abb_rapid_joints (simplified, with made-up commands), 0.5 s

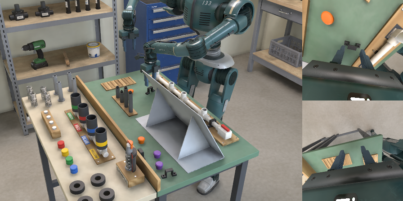R joints 91 97 -111 133 -104 76 -37, 269 -380 151, -1 0 -100, -96 27 1, 50. L joints 73 -3 -104 83 74 -76 3, 364 -95 65, 1 0 -100, -100 -4 -1, 46. Torso joints 490. Base. Camera 1554 1145 997, -59 -61 -52, -72 69 1
T_ROB_R: MoveAbsJ [91.2,97.3,-111.1,132.7,-103.5,76.2,-37.2], v10, fine, tool0;
T_ROB_R: g_MoveTo 49.9;
T_ROB_L: MoveAbsJ [73.0,-3.0,-103.6,83.2,73.7,-76.2,2.5], v10, fine, tool0;
T_ROB_L: g_MoveTo 46.1;
Set_torso [490.5];
Set_base [0.0,0.0,0.0];

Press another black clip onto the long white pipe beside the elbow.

T_ROB_L: MoveAbsJ [69.3,-3.6,-105.7,79.2,71.1,-73.2,1.3], v80, fine, tool0;
